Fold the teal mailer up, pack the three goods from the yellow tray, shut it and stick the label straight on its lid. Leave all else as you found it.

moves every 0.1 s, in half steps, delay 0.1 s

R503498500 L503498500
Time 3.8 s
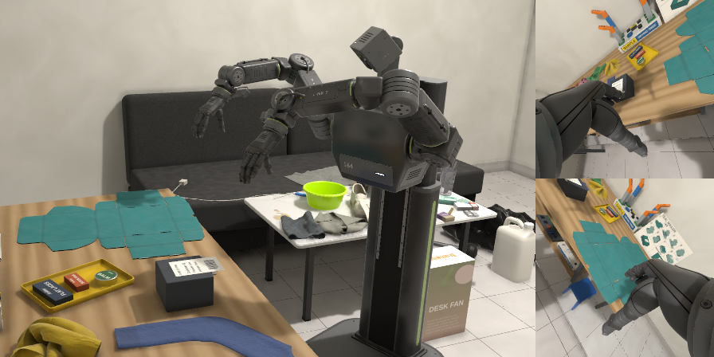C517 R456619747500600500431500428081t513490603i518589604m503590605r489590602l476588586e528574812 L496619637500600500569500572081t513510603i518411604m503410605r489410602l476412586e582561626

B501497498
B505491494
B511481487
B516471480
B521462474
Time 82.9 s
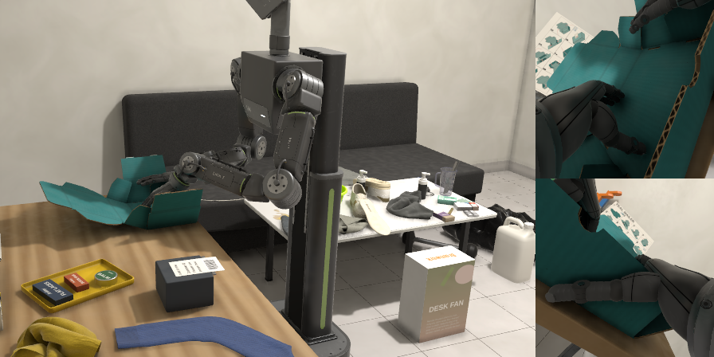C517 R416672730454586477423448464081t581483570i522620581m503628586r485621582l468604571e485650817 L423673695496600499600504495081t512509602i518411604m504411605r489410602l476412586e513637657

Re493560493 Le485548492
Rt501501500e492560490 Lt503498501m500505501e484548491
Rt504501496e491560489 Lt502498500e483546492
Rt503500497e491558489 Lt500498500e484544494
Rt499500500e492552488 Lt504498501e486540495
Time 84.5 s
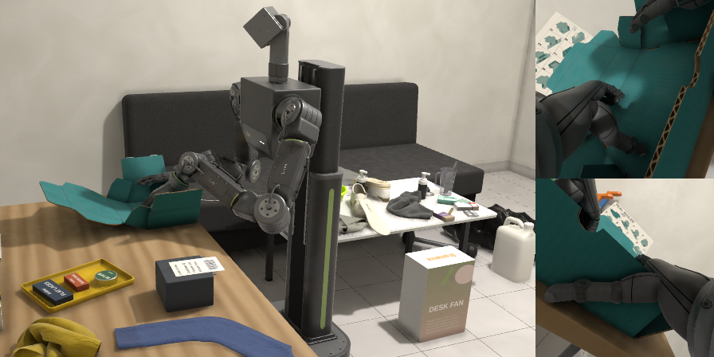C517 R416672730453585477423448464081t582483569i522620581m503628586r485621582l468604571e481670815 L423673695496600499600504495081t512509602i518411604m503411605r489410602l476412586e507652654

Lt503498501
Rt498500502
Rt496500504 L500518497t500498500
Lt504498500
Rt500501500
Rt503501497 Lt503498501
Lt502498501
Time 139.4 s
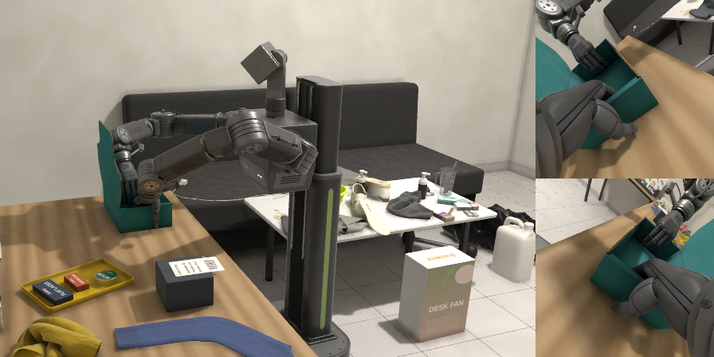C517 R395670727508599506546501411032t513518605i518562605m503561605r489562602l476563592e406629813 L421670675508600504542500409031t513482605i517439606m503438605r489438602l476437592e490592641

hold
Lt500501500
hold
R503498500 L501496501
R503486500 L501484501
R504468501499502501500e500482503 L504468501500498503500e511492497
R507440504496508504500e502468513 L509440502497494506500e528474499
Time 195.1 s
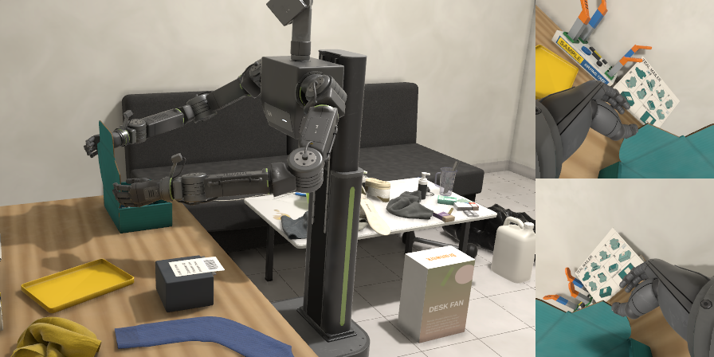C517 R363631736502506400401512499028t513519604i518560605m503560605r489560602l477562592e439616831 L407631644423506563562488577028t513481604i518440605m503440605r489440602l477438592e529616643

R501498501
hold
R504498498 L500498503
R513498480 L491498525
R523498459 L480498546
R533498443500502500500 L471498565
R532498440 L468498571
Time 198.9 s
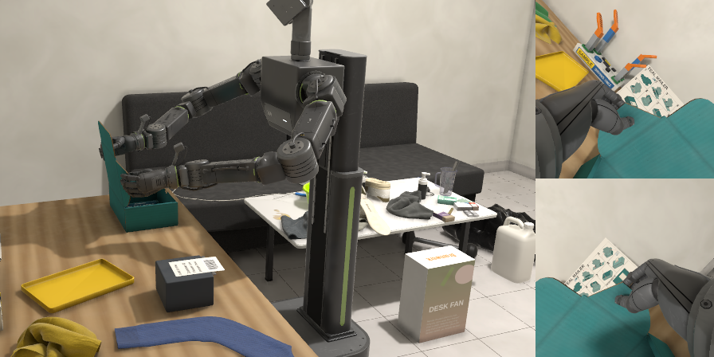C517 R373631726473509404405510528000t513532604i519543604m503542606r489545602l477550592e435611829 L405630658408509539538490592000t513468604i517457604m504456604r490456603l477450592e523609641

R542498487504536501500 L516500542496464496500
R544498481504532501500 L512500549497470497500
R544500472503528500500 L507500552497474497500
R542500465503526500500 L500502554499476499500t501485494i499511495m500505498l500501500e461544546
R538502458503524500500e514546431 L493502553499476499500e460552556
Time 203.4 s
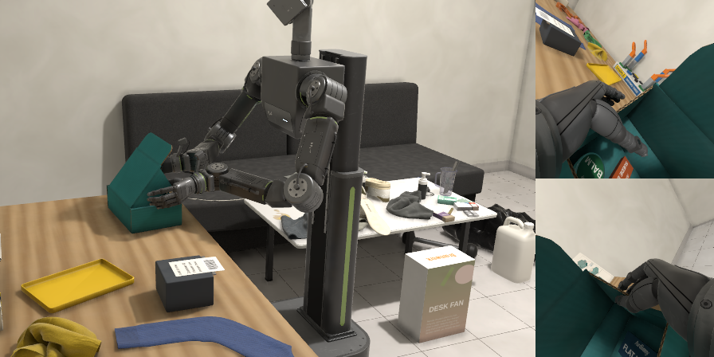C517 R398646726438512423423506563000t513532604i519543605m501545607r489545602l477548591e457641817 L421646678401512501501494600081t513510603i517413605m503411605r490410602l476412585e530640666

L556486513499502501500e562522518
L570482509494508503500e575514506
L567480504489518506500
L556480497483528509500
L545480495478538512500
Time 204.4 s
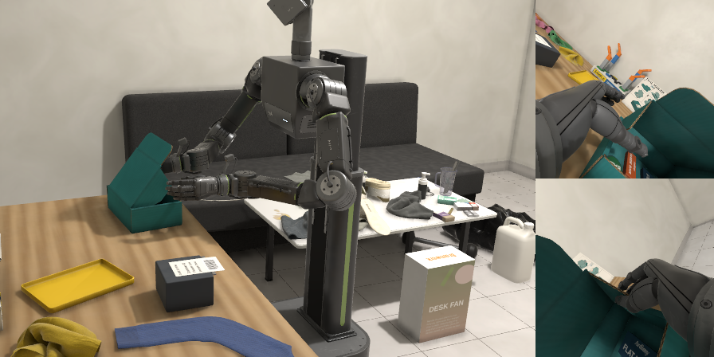C517 R398646726438512423423506563000t513532604i519543605m501545607r489545602l477548591e457641817 L438640679405506530530513594081t513511603i517413605m503410605r490410602l476412586e552633655

L528478496472544513500
L524472500469544510500
L523462507466542505500
L519456515463540502500
L518450519462538501500
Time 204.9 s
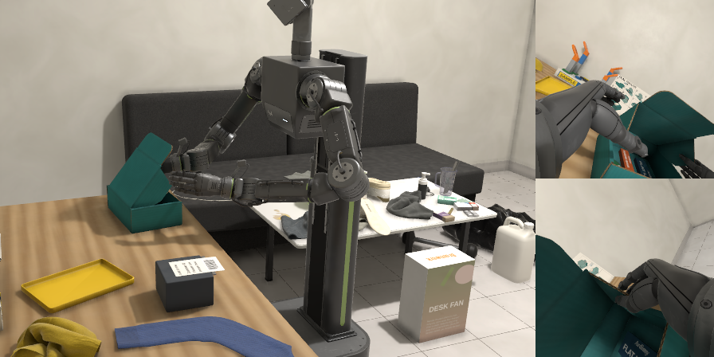C517 R398646726438512423423506563000t513532604i519543605m501545607r489545602l477548591e457641817 L443635679417507556555533577081t513511603i517413605m503410605r490410602l476412586e558622646

Ri497490495m503487493r501498500 L515446522462538501500
L515444522462538501500
L515442525460538499500
Ri500492496r500497499 L515444525460538499500
L515444525460538499500
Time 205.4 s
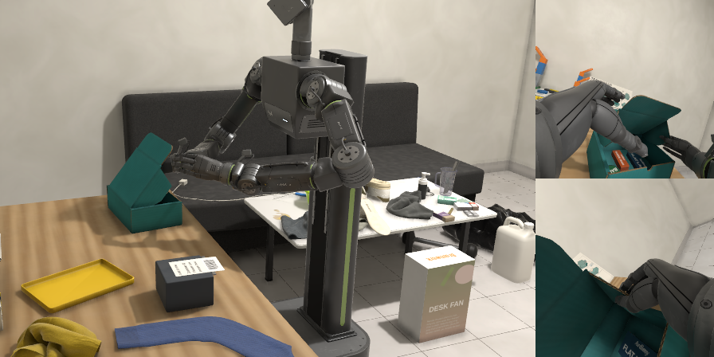C517 R398646726438512423423506563000t513532604i517543604m501545607r490544603l477548591e457641817 L447625684434524571571550549081t513511603i517413605m503410605r490410602l476412586e559609639

L514444526460538499500
L511446526460534499500
L498452536459524498500
L480462544459510498500
L458472559456496498500
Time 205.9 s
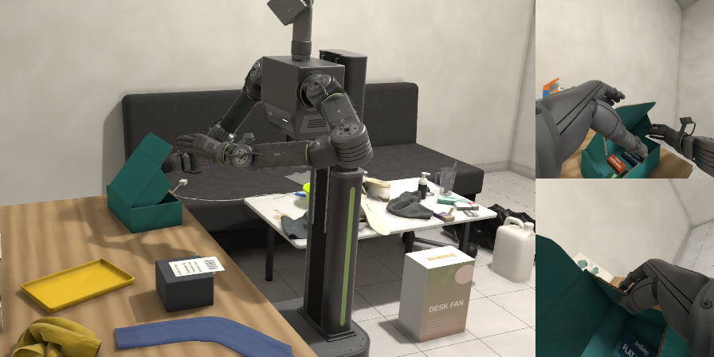C517 R398646726438512423423506563000t513532604i518543604m501545607r489544603l477548591e457641817 L449615689452545576580558516081t513511603i517413605m503410605r490410602l476412586e556594634

L440478570455484499500
L430482574455476499500
L426484573455472502500
Rt501519492 L423484573455468502500
L422484575455468502500
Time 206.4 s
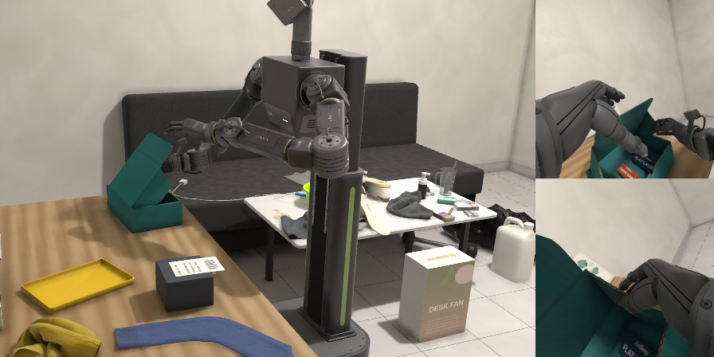C517 R398646726438513423423506563000t513532604i518543604m501545607r489544603l477548591e457641817 L438612701448566555580560504081t513511603i517413605m503410605r490410602l476412586e541605636

L420484576456468501500
L420486579455468499500
L422488578455470499500
L422494575455472499500
L425516556463480496500
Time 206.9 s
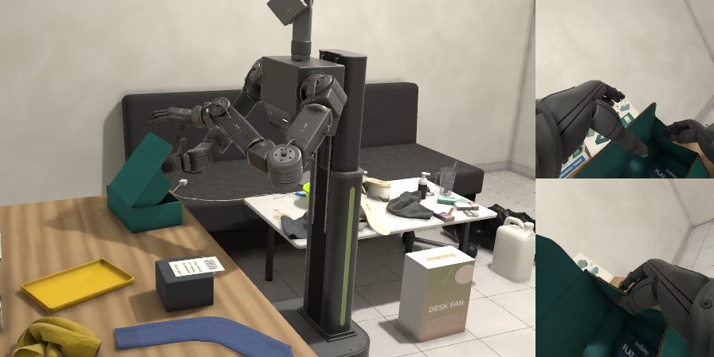C517 R398646726438513423423506563000t513532604i518543604m501545607r489544603l477548591e457641817 L420610715439578518579561502081t513511603i517413605m503410605r490410602l476412586e507616654

L427542533473488491500
L432566506484496488500e462498533
L443576489491502486500
L461560486497504489500
L480536490
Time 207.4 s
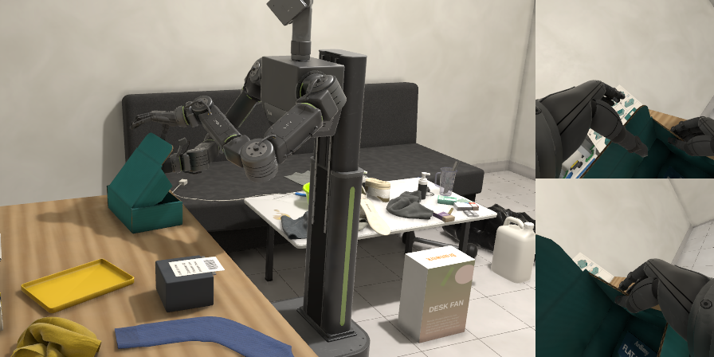C517 R398646726438512423423506563000t513532604i518543604m501545607r489544603l477548591e457641817 L406619719444583501583556498081t513511603i517413605m503410605r490410602l476412586e497616661

L493516496
hold
hold
hold
Rt500515495i499494498m503490495
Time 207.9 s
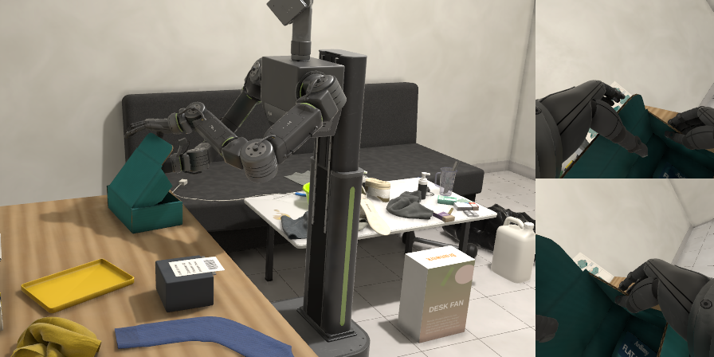C517 R398646726438512423423506563000t513532604i518543604m501545607r489544603l477548591e457641817 L405622718446584502584555497081t513511603i517413605m503410605r490410602l476412586e497616661

Rt500505498i499498499m501497498r500499500
Rt500499500i500501500m499501500r500501500l500501500
Rt500499500m499502500r500502500l500502500
Rt500499500i501502500m499502500r500502500l500503500
Rt500498500i500502500m500502500r500503500l500503500
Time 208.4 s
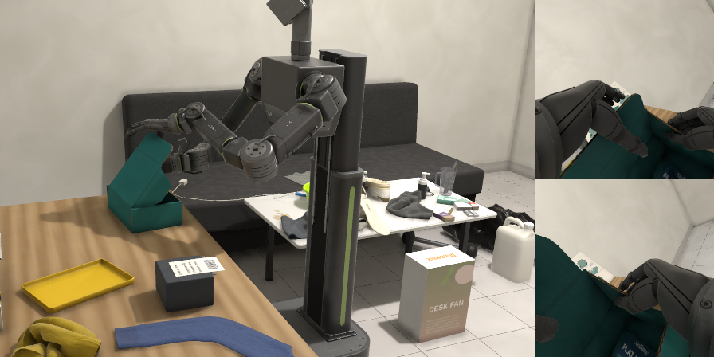C517 R398646726438513422422506563004t513530604i519545605m501547607r489546603l477550591e457641818 L405622718446584502584554497081t513511603i517413605m503410605r490410602l476412586e497616661

Rt500495500i500506500m500506499r500507500l500506500 Li500497499
Rt500489500i501514500m500513498r499512500l500509501
Rt500485500i499518500m501518498r501512499l499513501
Rt500482500i499519500m502515499r501513500l499517500
Rt500482500i499517501m502516500r501515500l500516499
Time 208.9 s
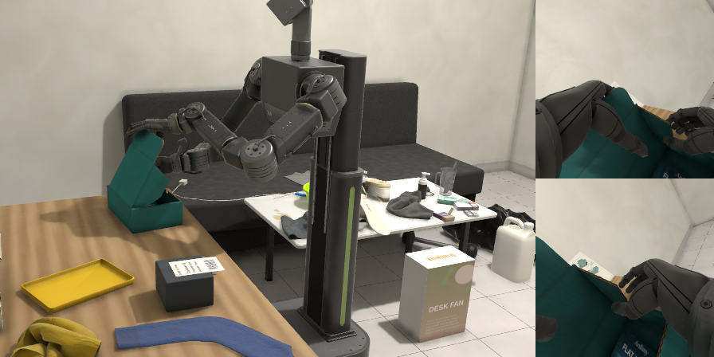C517 R398646726438513422422506563033t513517604i519561605m501563605r489559602l477563592e457641818 L405622718446584502584554497081t513510603i517410604m503410605r490410602l476412586e497616661

Rt500481500i499517501m501516500r500520500l501515497
Rt500482499i500515500m501518500r500519500l500513496 Li500501500
Rt500487499i500513499m500515500r500517499l500511495
Ri500508499r500511499l499507496
Ri500504499m500504500
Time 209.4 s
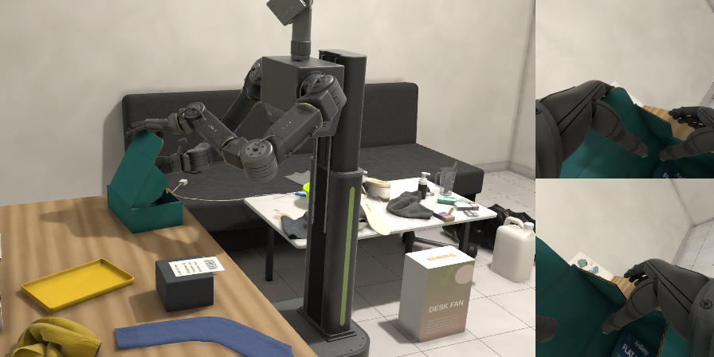C517 R398646726438513422422506563081t513490603i518588605m503589605r489588602l477586587e457641818 L405622718446584502584554497081t513511603i517411604m503410605r490410602l476412586e497616661

R504498501
R516496509e516508506
R531494517e533516517
R540492528501498501500e547520526
R540492533500494503500e549518536
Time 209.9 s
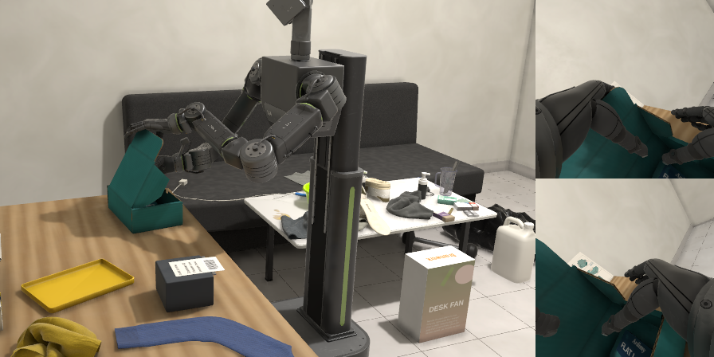C517 R400646728438513422422506563081t513489603i518588605m503590605r489590602l477585587e459642819 L405622718446584502584554497081t513511603i517411604m503410605r490410602l476412586e498616661

R525498541500484508500e531498561
R511504548502470513500 L504502501i501500500
R498512552504460517500 L513514506500498497500
R490514556505454518500 L525532511498494496500
R483514549511456521500 L533544517500492494500
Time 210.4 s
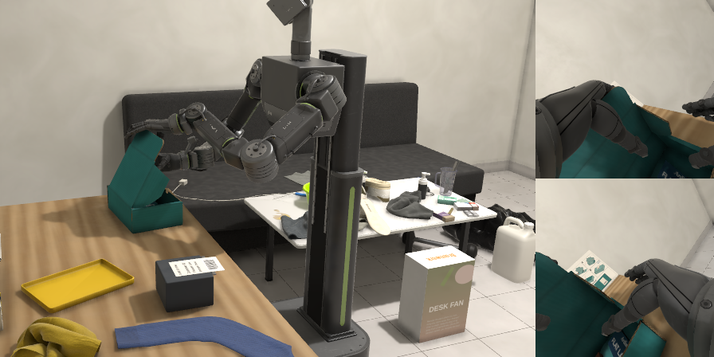C517 R404646736451510414413500550081t513489603i518588605m503590605r489590602l477586587e464640831 L405623718446584502584554498081t513511603i518411604m503410605r490410602l476412586e498617661

R477512541518460522500 L539552519500492492500i500501500
R470508530527466521500 L541552518500492492500i500502501
R467504521534470522500 L541552518500492492500i500503501
R464502516539474525500 L539556516500492492500i499504501
R461500510541476526500 L536560514501492493500i499504501e518528513
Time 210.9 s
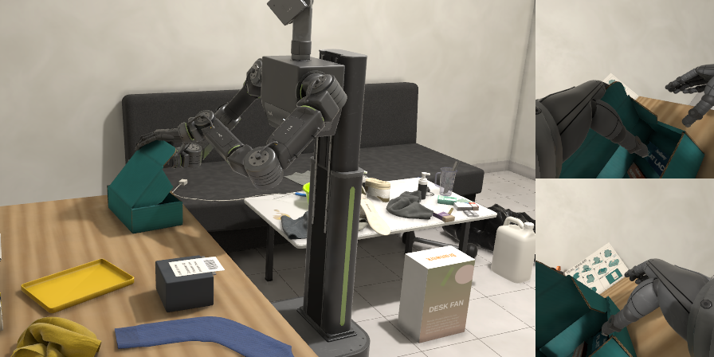C517 R400648743472518406405481524081t513489603i518588605m503590605r489590602l477586587e460630844 L413633722450587498587550502081t513511603i518412604m503410605r490410602l476412586e501623664

R459502509541476526500l500502499 L533562514501494493500i499506501
R461500510541476526500 L532562515i500506502
R462500512541476526500 L532560515501498496500i500507502
R464498510540476528500 L528556514i500508502
R462498509540476528500 L513528506500498506500
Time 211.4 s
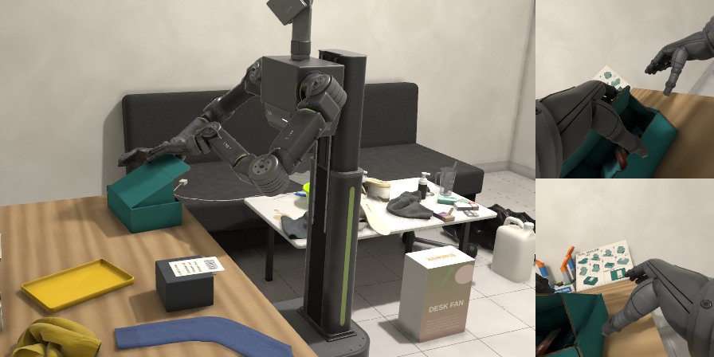C517 R392649745482540410408460501081t513489603i518588605m503590605r489590602l477588586e454622847 L419645725454588497588547505081t513511603i517415605m503410605r490410602l476412586e505628667

R463500505538474526500 L496494496498496514500i500507501
R467500497537470525500 L484466491497494521500i500506501
R470500489534468522500e508544467 L478452488497494524500i500505501e492494500
R471504484534466520500e523574448 L475448489497494527500e490492499
R474506484532464518500 L475448486498494526500
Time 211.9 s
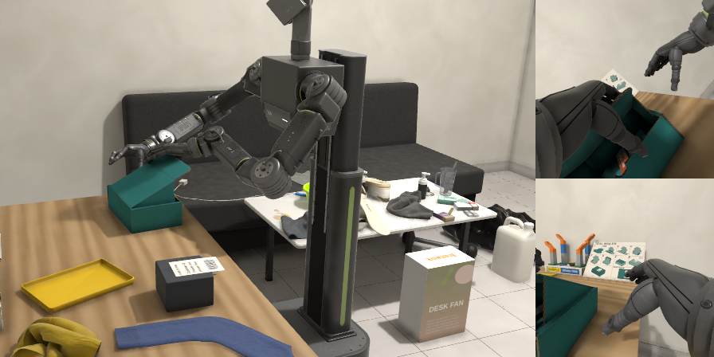C517 R384650744492560421420448469081t513489603i518588605m503590605r489590602l477588586e451623843 L416641724443582494582557507081t513511603i517422607m503410605r490410602l476412586e506630668

R474506484529462518500 L482462490500496521500
R476504481529460518500 L490476493i500492499
R478502477529460518500 Li500489498
R476500476531460520500 Li500490498
R477500474531460520500
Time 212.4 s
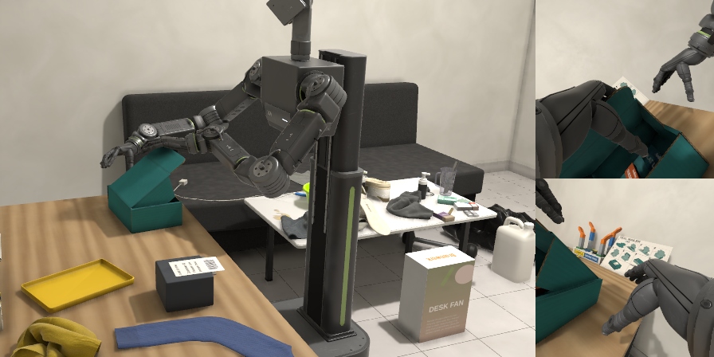C517 R379652741503575434439449439081t513489603i518588605m503590605r489590602l477588586e448628832 L413637723436577493576564509081t513511603i518413605m503410605r490410602l476412586e505630668

R476500476531460520500
R477502474531460520500
R476502473531460520500
R483506463531462520500
R490510445531464520500
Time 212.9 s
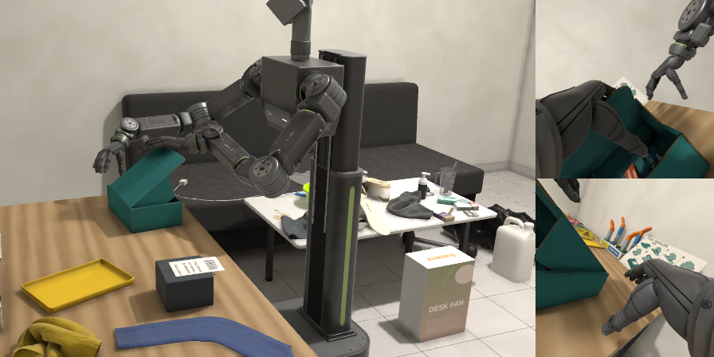C517 R375654737508586450463456418081t513489603i518588605m503590605r489590602l477588586e440623822 L413637723436577493576564509081t513511603i518413605m503410605r490410602l476412586e505630668

R503520419529468521500
R516526393528470525500
R527532384525474526500
R533530389522478523500
R540526414516486518500
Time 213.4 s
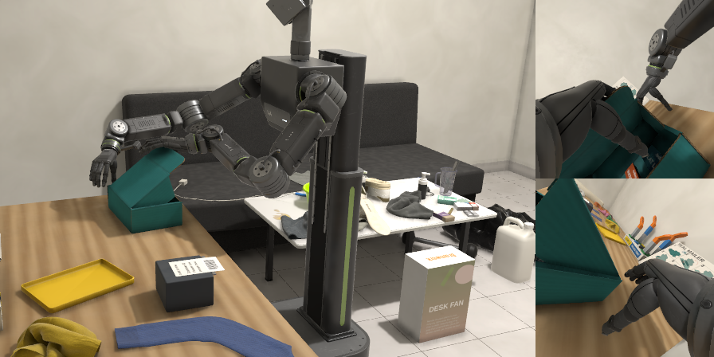C517 R376660718502595470489470405081t513489603i518588605m503590605r489590602l477588586e433618799 L413637723436577493576564509081t513511603i518413605m503410605r490410602l476412586e505630668

R542520444509492511500
R534512469
hold
hold
hold
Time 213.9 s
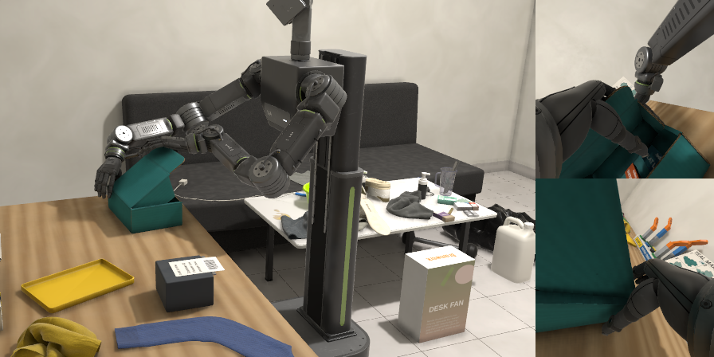C517 R381662711498597474494474404081t513489603i518588605m503590605r489590602l477588586e434619795 L414637723436577493576564509081t513511603i518413605m503410605r490410602l476412586e505630668

hold
R504498501
hold
hold
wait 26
R507498504500504500500e496496510 L491504492499496513500
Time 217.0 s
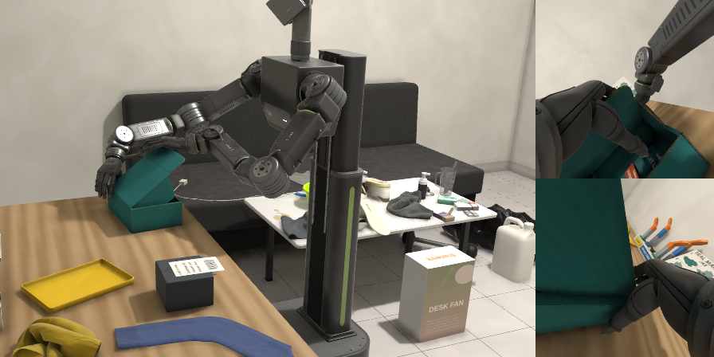C517 R382663711498597474494474404081t513489603i518588605m503590605r489590602l477588586e434619796 L413637723436577493576564509081t513511603i518413605m503410605r490410602l476412586e505630668

R512498508500506500500 L482508484496494526500
R513498509 L476512481493490537500
L475512483492486541500
L472510483492484544500
Ri502500500 L469506480491482546500e499522537
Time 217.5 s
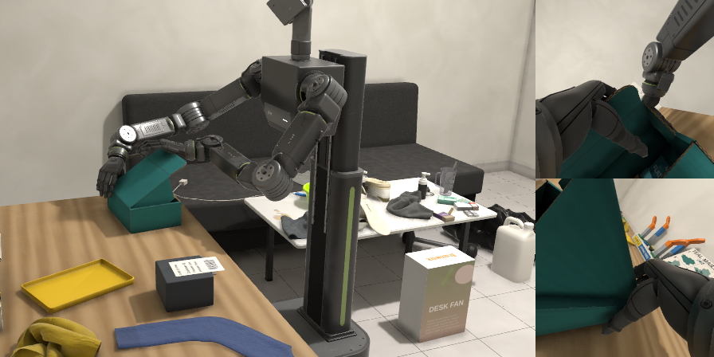C517 R383662712498596474491474404081t513489603i514591603m503590605r489590602l477588586e434619799 L409637720422561484560579511081t513511603i517413605m503410605r490410602l476412586e508634672

Ri503498501 L465508479492484547500e492516533
L461508475491488549500
Ri506492504 L462512474491492551500
Ri508489505 L460514472493496553500t499497501
Ri507488505 L465510476493500556500
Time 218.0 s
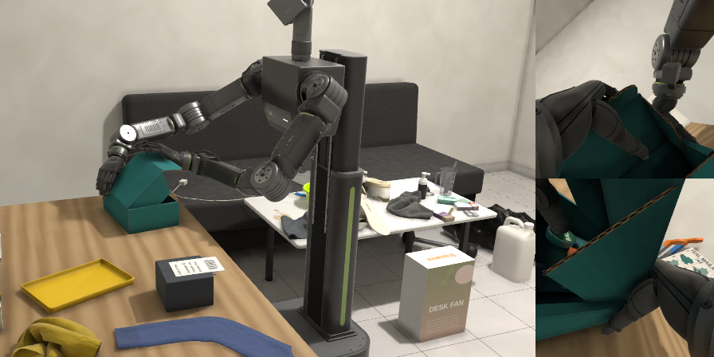C517 R382661712498596473490473404081t513489603i512596601m502591605r489590602l477588586e434619799 L404637716411537473537593507081t513513602i517413605m503410605r490410602l475412586e506636676

Ri507487505 L474506484493502550500
Ri507487505 L493496496498504526500t500496501
Ri507487505 L510486507507502495500
Ri507487505 L525480514513502471500i500498499
Ri507487504 L534478520515502460500
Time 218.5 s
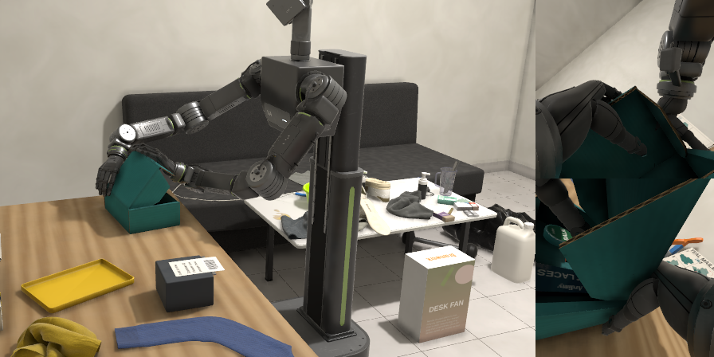C517 R382661712498596473490473404081t513489603i517591603m503590605r489590602l477588586e434619799 L401637715407523473523597505081t512509603i517413605m503410605r490410602l476412586e505637679

Ri506487504 L542478525515506457500e529506477
L550478529513508455500
Ri502489503 L558476528512514457500
Ri501493502 L564472528512516457500t500502500
Ri499499500 L569462522513518458500
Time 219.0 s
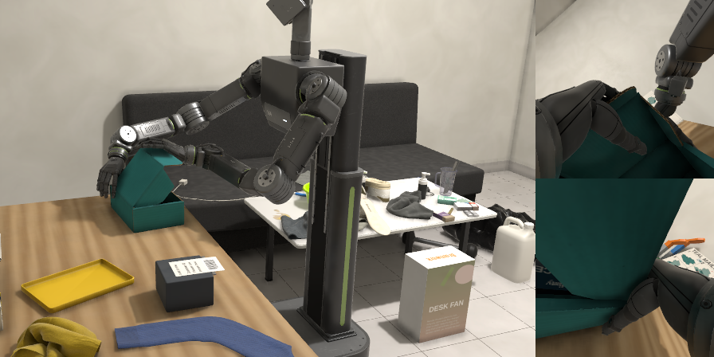C517 R383663712498596474491474404081t513489603i522580607m503590605r489590602l477588586e434619799 L411634720417552481551585512081t512509603i517414605m503410605r490410602l476412586e510638674

R503498500501500501500i499502500 L569452516512520460500e506476457
Ri498503499 L559446513512524460500e492464452
Ri498506498 L543444512511528461500
Ri499507498 L529442513509530463500
Ri498508498 L520446513510530466500
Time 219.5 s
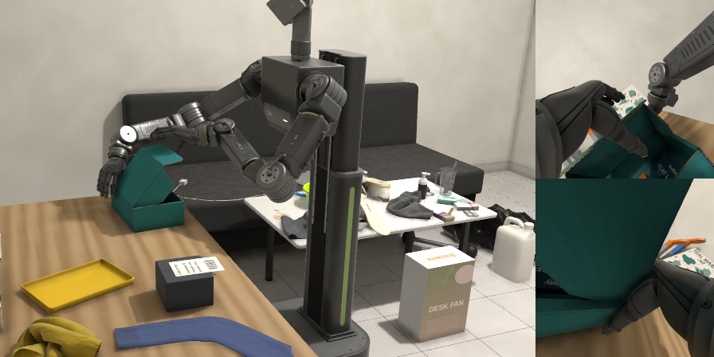C517 R383663712498597474491474404081t513489603i520582607m503590605r489590602l477588586e434619799 L421625723433574498573567508081t512511603i517414605m503410605r490410602l476412586e509632666

Ri498507498 L515458511509522475500
L510476507505514486500
hold
hold
hold
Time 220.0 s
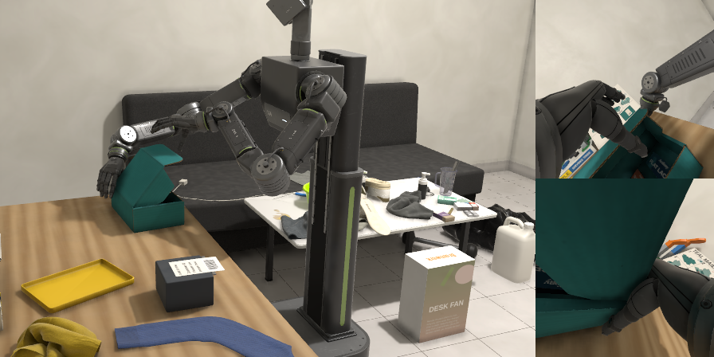C517 R383663712498597474491474404081t513489603i518589604m503590605r489590602l477588586e434619799 L423620725441581507581559502081t512510603i517414605m503410605r490410602l476412586e506627663

hold
R509498508500502500500 L493494496499504489500t500493501i500501500m500503500r500503500l500502501
R516498515 L485488492502508477500t500491501i500503500m500508500r500506500l500506503
L480484490503512467500t500492501i500502500m500510500l501508504
R510498509500502500500 L477482490504514463500t500495500m500505500r500506500e460442485
L477482490502514462500t500498500m500504500r500505500e457430482
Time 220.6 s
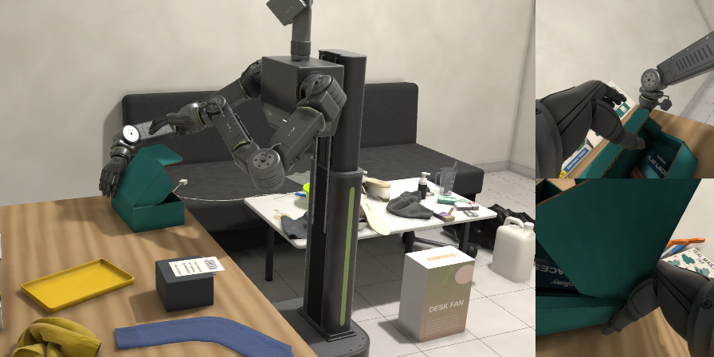C517 R385662713497597474490474404081t513489603i517589604m503590605r489590602l477588586e435620802 L421619724452587510587549499069t513502604i517420607m503419605r490416602l477419589e503623662

L475480489502514462500m500502500r500504500e458416475
L477480487502514462500t500496501i500495499m500501500e459410477
Ri501500500 L477482487502514464500t501483500i500501500m500504500e464412481
L472494483503510473500t500501500i500498499m500501500e475438489
L468510482m500499500e487470496
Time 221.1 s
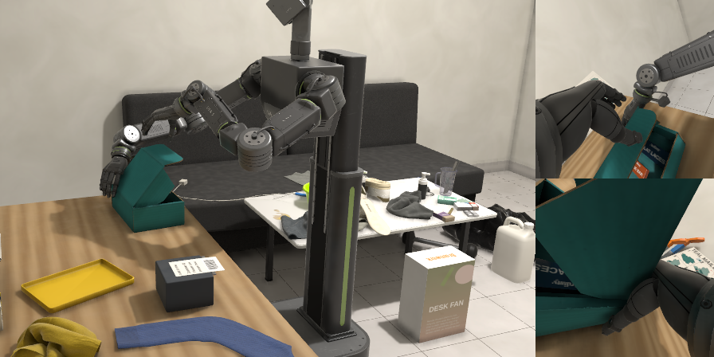C517 R385662714497597474490474404081t513489603i518589604m503590605r489590602l477588586e435620803 L417616722476596515596525491057t513491605i517420607m504423605r490421602l477420590e495608658

Ri500501500 L478532486501502496500i501500499m500498500e503504500
L490550493502500504500e514524499
L506560500502500510500i500502500e527542497
L517560505502500515500t500489501i500503501m500503500
L525562509502500521500t501477499i499508501m500506499e545566501
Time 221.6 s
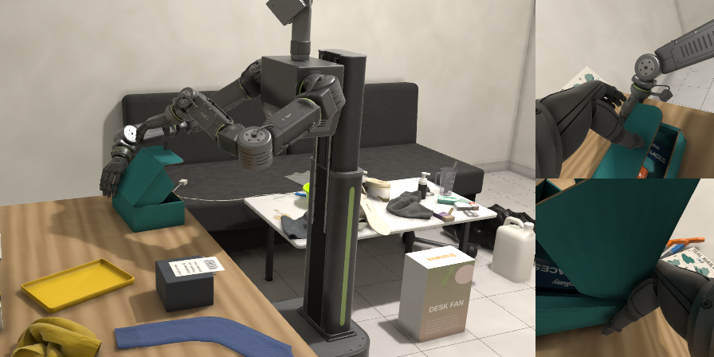C517 R385662714497597474490474404081t513489603i518590604m503590605r489590602l477588586e435620803 L414624720477596517596525490065t513499605i518421606m504422605r490421602l477420590e496609657

L527562511503500524500t501473498i500511501m500507500e551570503
L527562511503500524500t500510499i500498499m500497500
L525560509501500525500t499522499
L516558503503500527500t498527498
L507552498503500530500t498518497
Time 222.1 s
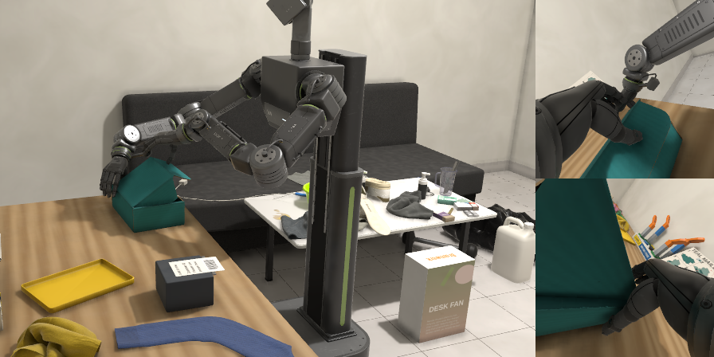C517 R385662714497597474490474404081t513489603i518590604m503590605r489590602l477588586e435620803 L417636722462591518591540490066t514500604i518422606m503422605r490421602l477420590e507621658

L497546492504500528500
L488540486501500523500
L475528483500500506500t497500500
Ri500499500 L465518482498500487500t496496501
L458512481496500469500t495493501
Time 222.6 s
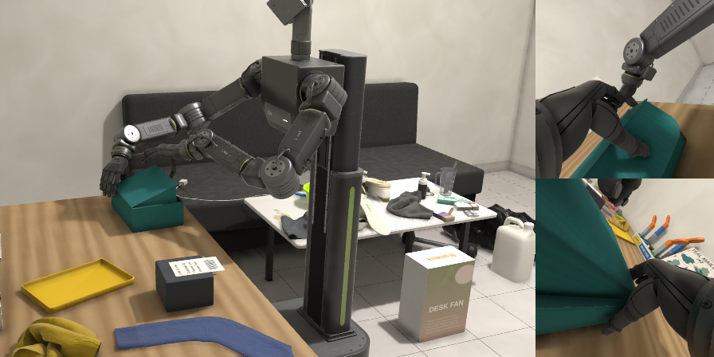C517 R385662714497597474489474404081t513489603i517590604m503590605r489590602l477588586e435620803 L414643720454587519587548491077t515511602i518422606m503422605r490421602l477420590e511626659

Ri501498501 L458510484495500461500t495491501
Ri502498501 L471512490496500469500t494489501
L490520496t494489501
Ri503495502 L503526503t493489501
Ri504495502 L509530505499500501500t493489500
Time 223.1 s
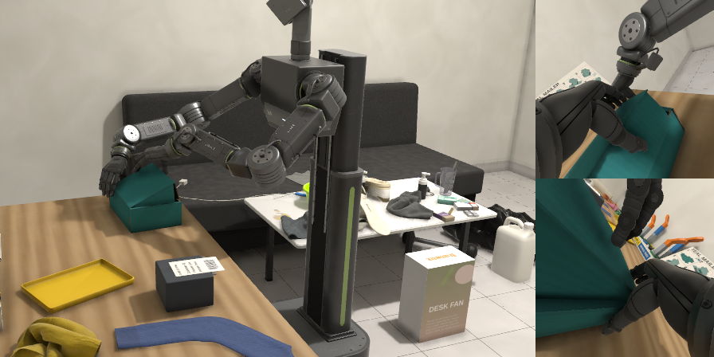C517 R385662713497597474489474404081t513489603i515592603m503590605r489590602l477588586e435620803 L411646718470594517594531490071t515505604i518422606m503421605r490421602l477420590e503620659

Ri504495502 L507526504t492490500
Ri505495502 Lt492490500
Ri505494502 Lt492490500
L497506500t492490500
Ri506494502 Lt492489500
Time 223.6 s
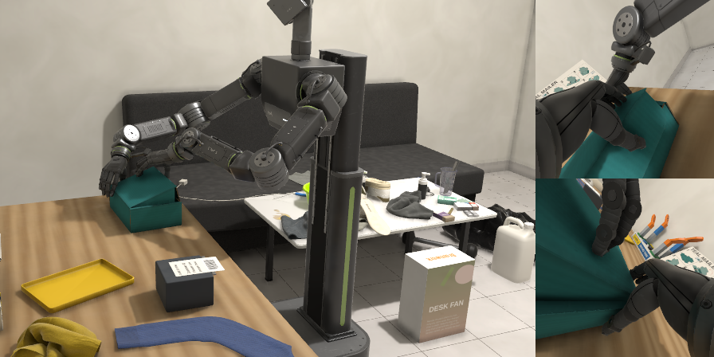C517 R384662713497597474488474404081t513489603i515590604m503590605r489590602l477588586e435620802 L412649719470594517594532490068t514502604i518421606m503421605r490421602l477420590e504622660

hold
Ri506494502 L496502499t491488500
Ri507493503 L497494500499502499500e491486495
L497484503498504496500t491487500
L497474503500504494500
L499466501498504496500t492486500
L497464500
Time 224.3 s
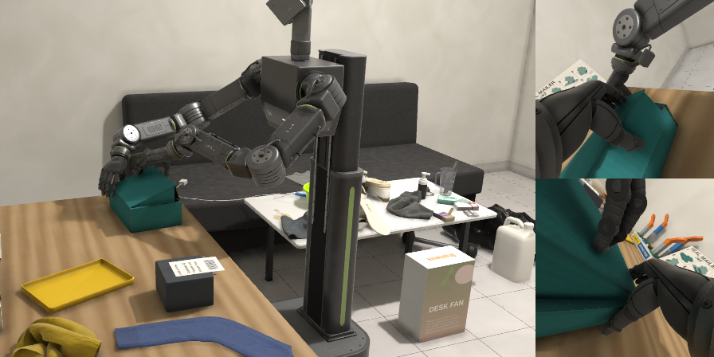C517 R384662713497597474488474404081t513489603i518590604m503590605r489590602l477588586e435620803 L412647719474595517595529489067t510501604i518421606m503421605r490421602l477420590e502619659

L494466497499502501500t495486500
Ri505493502 L496476496
Lt498489501
L497492497t499491501
Lt500492501
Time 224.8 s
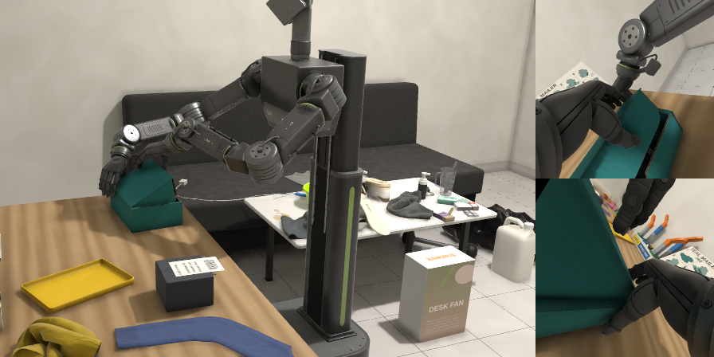C517 R384662714497597474488474404081t513489603i519587605m503590605r489590602l477588586e435620803 L411643719474595517595528488062t508496605i518421606m503421605r490421602l477420590e501617658

Ri503496501 Lt500493500
Ri503497501 Lt500494500
Lt500494500
Ri502498501 Lt500495500
Lt500495500
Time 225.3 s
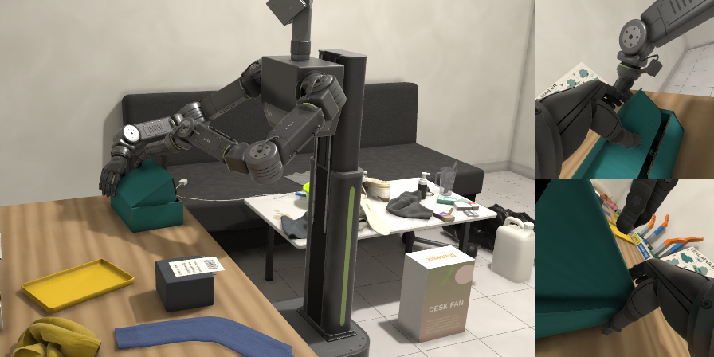C517 R384662714497597474489474404081t513489603i519588605m503590605r489590602l477588586e435620803 L411642719474595517595529488063t511498605i518421606m503421605r490421602l477420590e501616658

Ri502497501 Lt500495500
Lt500495501
Ri502497501 Lt500495501
Lt500495501
Ri501497500
